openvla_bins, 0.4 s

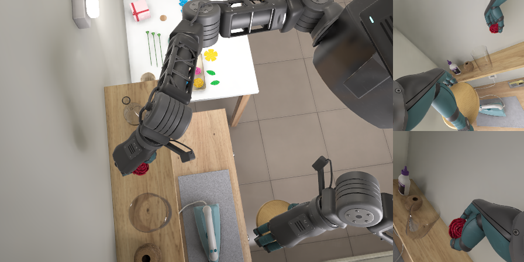R -139 84 773, -1 25 97, -87 48 -13, 19, tips 15 21 124, 16 68 125, 7 44 72, -10 41 65. L 184 207 727, 1 25 97, 85 -52 12, 94, tips 15 11 123, 21 -98 125, 4 -99 125, -12 -94 122. Base. Camera 1536, 0 -25 -97

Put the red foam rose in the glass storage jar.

128 128 128 128 128 128 48 128 128 128 128 128 128 128 128 128 128 128 128 128 128 128 128 128 128 210 128 128 128 128 128 128 128 128 128 128 128 128 153 169 124
